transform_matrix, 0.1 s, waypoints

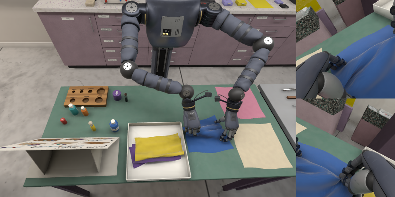R 633 94 61, 11 25 -96, 99 -1 11, 0, tips 12 46 122, 21 53 126, 4 56 126, -13 47 121, -28 49 109. L 618 248 15, 4 -19 -98, -100 1 -4, 96, tips 15 9 124, 21 -99 126, 4 -105 125, -13 -101 122, -28 -100 105. Base. Camera 978 -198 826, -59 6 -80, 6 100 3
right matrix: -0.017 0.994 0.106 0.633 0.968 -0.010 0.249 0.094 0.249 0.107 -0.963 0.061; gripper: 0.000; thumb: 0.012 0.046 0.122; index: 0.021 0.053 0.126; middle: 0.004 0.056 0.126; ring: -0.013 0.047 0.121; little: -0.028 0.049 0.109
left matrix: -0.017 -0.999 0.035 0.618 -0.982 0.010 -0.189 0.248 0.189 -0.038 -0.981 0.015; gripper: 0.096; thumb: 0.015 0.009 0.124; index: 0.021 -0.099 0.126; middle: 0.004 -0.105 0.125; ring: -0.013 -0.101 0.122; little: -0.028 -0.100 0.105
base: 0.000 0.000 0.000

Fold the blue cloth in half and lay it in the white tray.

right matrix: -0.017 0.994 0.106 0.633 0.969 -0.010 0.249 0.094 0.248 0.106 -0.963 0.060; thumb: 0.017 0.057 0.118; index: 0.020 0.043 0.121; middle: 0.005 0.048 0.122; little: -0.028 0.050 0.109
left matrix: -0.017 -0.999 0.032 0.618 -0.982 0.011 -0.189 0.248 0.188 -0.035 -0.982 0.012; gripper: 0.033; thumb: 0.016 -0.037 0.125; index: 0.020 -0.076 0.128; middle: 0.004 -0.090 0.125; ring: -0.013 -0.098 0.122; little: -0.028 -0.098 0.105
